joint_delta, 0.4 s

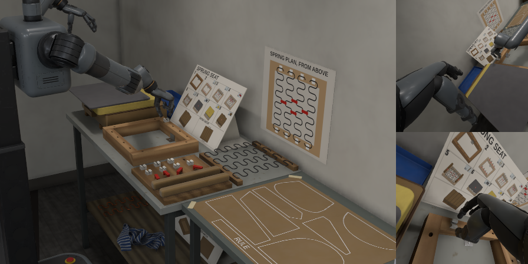R joints 59 4 -78 57 22 -79 102, 633 69 70, 2 -4 -100, 90 -43 3, 12, tips 14 27 123, 25 66 125, 6 45 64, -14 43 57. L joints -5 55 48 117 89 -95 -22, 430 490 392, 16 -7 -98, -86 49 -18, 96, tips 17 13 122, 29 -106 123, 6 -107 125, -18 -107 121. Torso joints 759. Base. Camera -583 -1995 960, 52 77 -38, 83 -56 1

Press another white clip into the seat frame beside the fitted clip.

R418705515796459430515509t502494501i501506500m500499511r500498509 L499498499499499502498500t500500500 T501 B500500500
